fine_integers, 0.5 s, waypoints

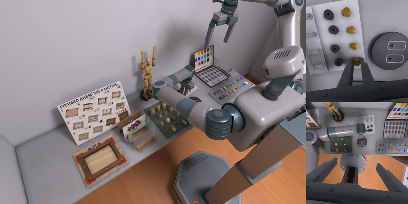R 443 -23 600, 0 0 -100, 0 -100 0, 128. L 598 -28 27, 0 0 -100, -96 -28 0, 21. Base. Camera -166 722 1132, 55 -34 -76, -47 -88 5
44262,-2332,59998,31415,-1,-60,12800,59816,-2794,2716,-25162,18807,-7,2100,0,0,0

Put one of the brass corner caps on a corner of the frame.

44185,-2258,60049,31412,2,-32,12800,59305,-1390,15777,-25110,18858,27,0,-6,37,0
